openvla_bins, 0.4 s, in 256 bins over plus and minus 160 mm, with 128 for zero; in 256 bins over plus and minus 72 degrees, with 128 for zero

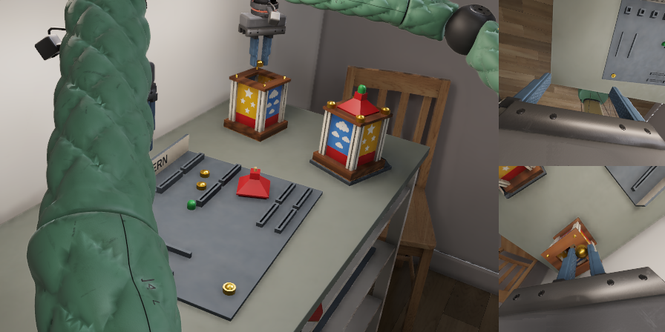R 25 -272 1507, -8 87 48, -88 17 -45, 22. L -175 -11 753, -8 87 48, 52 -37 77, 110. Base. Camera 709, 8 -87 -48

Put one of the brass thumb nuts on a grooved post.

131 88 187 130 105 115 38 128 128 128 128 128 128 255 128 128 128
